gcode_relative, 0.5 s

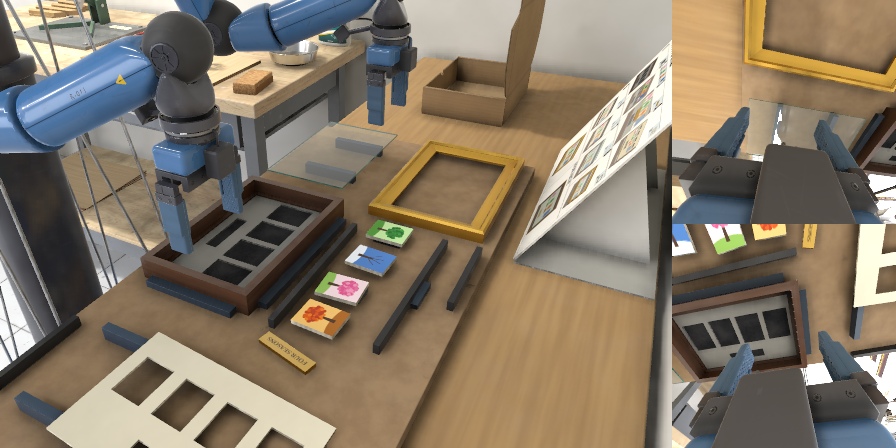R 449 -102 121, 0 0 -100, 0 -100 0, 94. L 503 357 122, 0 0 -100, 0 -100 0, 94. Base. Camera 886 -563 515, -40 74 -55, 88 47 -2

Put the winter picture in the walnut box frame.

T1 G91 G1 X0.1 Y0.1 Z-9.1
T2 G91 G1 X0.0 Y0.1 Z-8.7
M100 (base) 0.4 0.2 0.0
